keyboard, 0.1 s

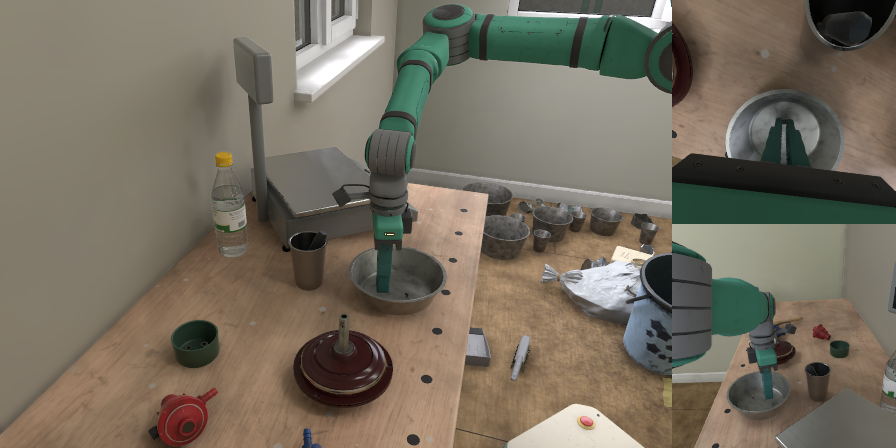R 96 610 830, 0 100 0, 2 0 100, 8. Camera 637, 0 50 87, 100 -1 0

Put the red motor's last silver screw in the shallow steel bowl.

> x2
